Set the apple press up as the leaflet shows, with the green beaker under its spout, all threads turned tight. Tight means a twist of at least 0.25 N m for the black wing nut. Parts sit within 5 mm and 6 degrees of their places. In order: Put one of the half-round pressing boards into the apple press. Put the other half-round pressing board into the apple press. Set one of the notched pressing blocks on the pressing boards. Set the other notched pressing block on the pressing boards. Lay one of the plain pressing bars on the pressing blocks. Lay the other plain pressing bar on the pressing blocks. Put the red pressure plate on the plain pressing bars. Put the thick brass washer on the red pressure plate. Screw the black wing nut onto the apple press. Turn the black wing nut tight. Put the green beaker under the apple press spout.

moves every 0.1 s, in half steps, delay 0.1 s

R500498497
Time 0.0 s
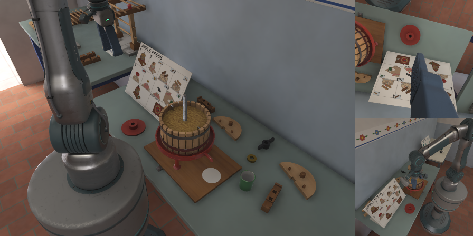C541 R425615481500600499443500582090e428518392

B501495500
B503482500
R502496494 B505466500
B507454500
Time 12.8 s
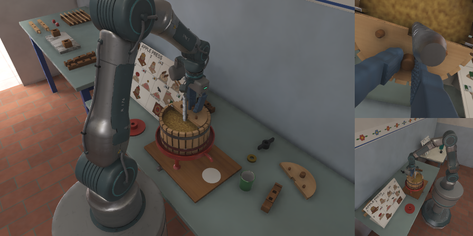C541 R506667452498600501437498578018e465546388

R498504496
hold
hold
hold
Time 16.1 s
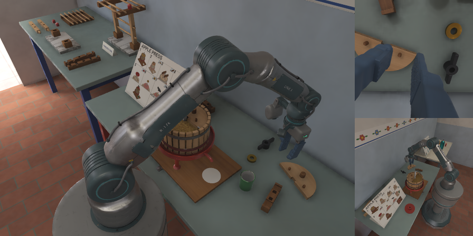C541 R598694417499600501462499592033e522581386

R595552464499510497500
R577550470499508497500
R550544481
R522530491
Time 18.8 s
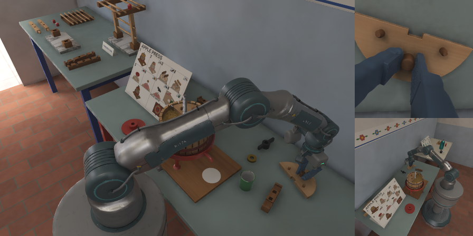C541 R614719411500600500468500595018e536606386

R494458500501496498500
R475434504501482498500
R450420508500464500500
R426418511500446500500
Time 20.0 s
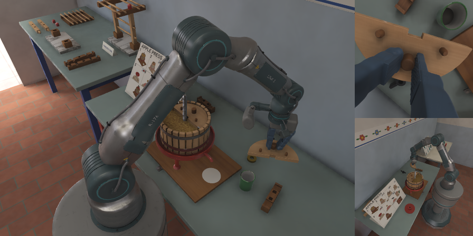C541 R573680417502600500401502515018e502561383

R405430514498430500500
R404428514500428500500
R406428514500428500500
R407428513498428501500
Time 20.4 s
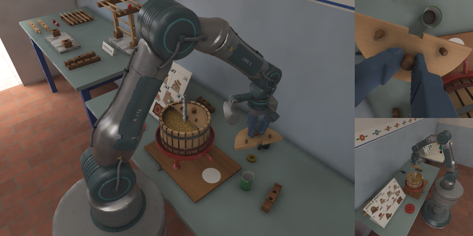C541 R557668419503600501404503472018e489552380

R405430514497430501500
R405430513497430501500
R406428513498428499500
R406428513499428499500
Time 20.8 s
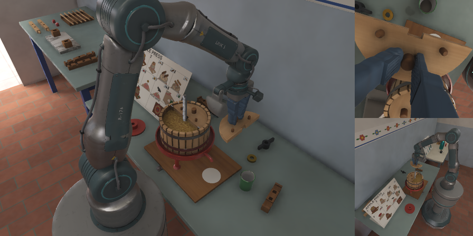C541 R536653422503600501434502425018e467543372

R407428512498428501500
R407430512498430501500
R408430513498428501500
R405438513497428499500
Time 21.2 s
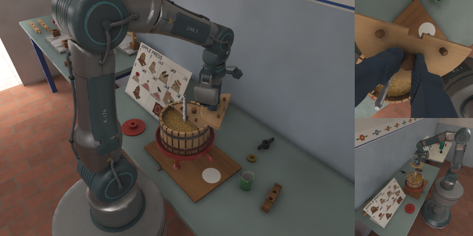C541 R517640424503600501478502402018e452539363

R405450513498428500500
R407468514498430500500
R409484513498432500500
R419494511498438500500
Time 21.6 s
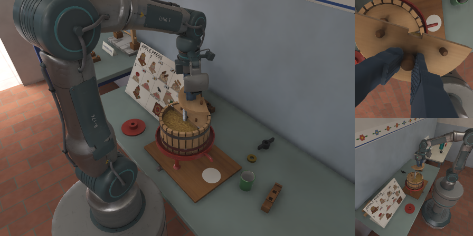C541 R498633427504600501527500404018e443539354

R431502509499448502500
R452520506499464502500
R466544505500476500500
R476574505500482500500
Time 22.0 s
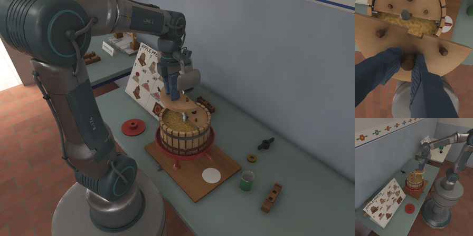C541 R488638429504600501553499415018e442539351

R480596506500482500500
R493596510501486498500
R509580519502490497500
R521550521504494495500
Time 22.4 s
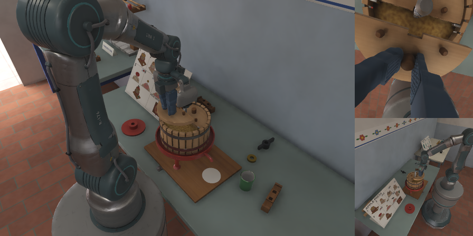C541 R486655430504600501561498420018e446539358

R527528521502498494500
R518508512
hold
hold
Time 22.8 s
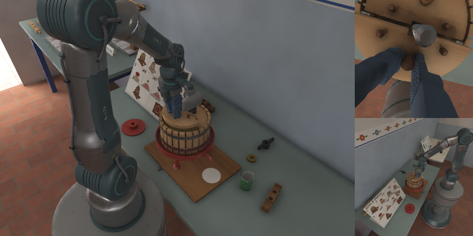C541 R490661434507600502562497421018e450539366

hold
hold
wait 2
R501498496
hold
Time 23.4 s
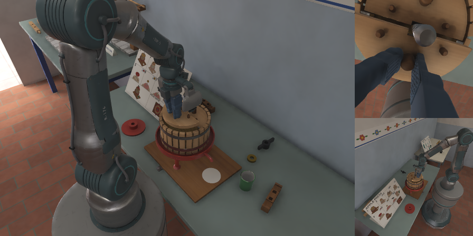C541 R490660434507600502562497421018e450539366

hold
hold
R500504497
R498510496
R498512496
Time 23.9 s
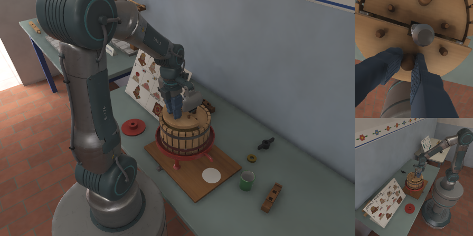C541 R490661434507600502562497421018e450539366

R497510498
R497506498
R495506496
R497506495500500503500
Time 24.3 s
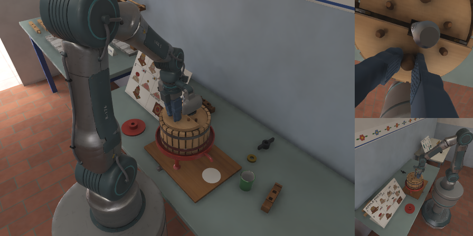C541 R490664433507600502562497421018e451540368

R500508497499500504500
R501514498495500506500
R500518500494500508500
R500518500495500506500
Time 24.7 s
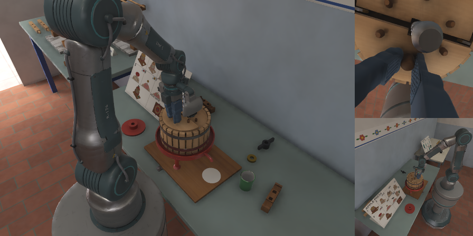C541 R490666433504600500562498421018e452540370

R501512498
hold
R500500497
hold
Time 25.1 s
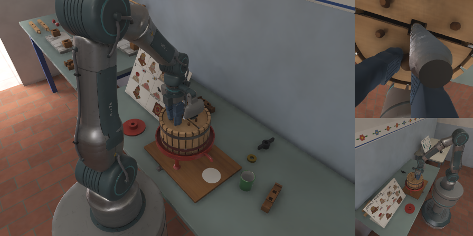C541 R490669434501600498562498421018e455541374

hold
R500500497500500500512
hold
hold
hold
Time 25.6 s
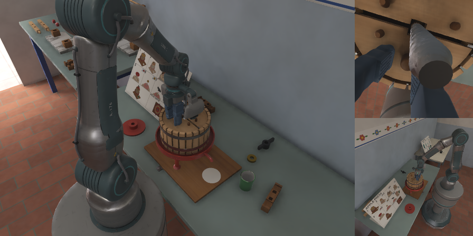C541 R490669433501600498562497421030e455541374

R500498497
R501494496
R502484494
R499470494
R501446496500502500500
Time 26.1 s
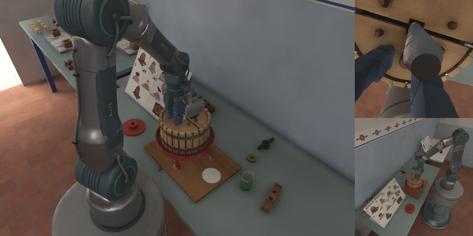C541 R491666433501600498562497421030e454540372

R504422495500504500500
R509400495500510500500
R515386491500514500500
R521396488500520500500
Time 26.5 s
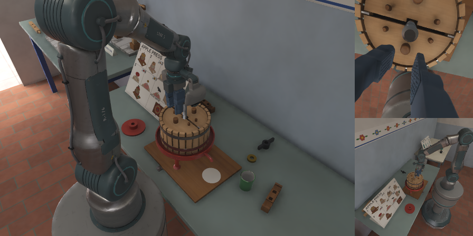C541 R492648432501600498557498418030e448539362

R525424486500524500500
R535458482500534500500
R554480476501550498500
R567500469501562498500
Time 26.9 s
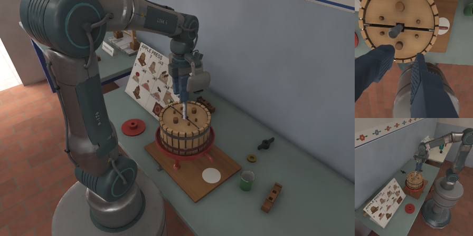C541 R498638430501600498541498409030e447539359

R574520465501568498500
R576538464501570498500
R578554464500572498500
R578562465500572498511
